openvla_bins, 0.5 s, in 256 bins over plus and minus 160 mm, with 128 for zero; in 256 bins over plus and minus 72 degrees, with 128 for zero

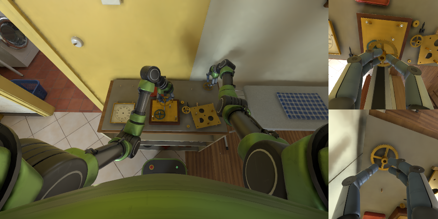R 362 -217 1001, 0 46 89, 34 83 -43, 21, tips 0 -19 145, 12 18 147, -12 18 147. L 5 -62 778, -1 45 89, 100 3 -1, 7, tips 0 13 145, 12 -10 146, -12 -12 147. Base. Head 0 63. Camera 863, 0 -45 -89

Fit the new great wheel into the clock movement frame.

129 140 149 128 125 124 25 128 131 128 128 124 128 128 124 128 68 130 153 129 108 95 0 128 128 128 128 128 128 128 128 128 128 128 128 128 128
